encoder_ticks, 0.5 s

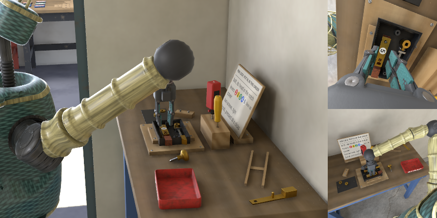R joints 136 35 55 118 -59 -71 -2, 609 -94 84, 0 0 -100, 93 -38 0, 31. Torso joints 463. Base. Camera -382 -1690 852, 49 79 -36, 85 -53 0
3600,2452,2669,3392,1382,1244,2022,31,463,0,0,2048

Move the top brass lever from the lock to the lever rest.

3593,2447,2656,3402,1369,1264,2036,31,463,0,0,2048
